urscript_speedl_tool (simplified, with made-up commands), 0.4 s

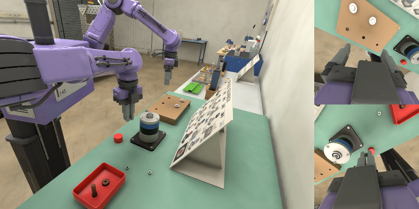R -88 337 532, 0 100 0, -75 0 -66, 9. L 80 291 866, 0 100 0, -17 0 -98, 94. Base. Camera 488, 3 46 89, 100 -7 0

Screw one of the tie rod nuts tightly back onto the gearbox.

right: speedl(in_tool([0.024, -0.117, 0.021, 0.00, 0.01, -1.20]), a=5)
right: rq_move(255)
left: speedl(in_tool([0.000, 0.000, 0.000, 0.00, 0.00, 0.00]), a=5)
left: rq_move(0)
set_base([0.000, 0.000, 0.000])
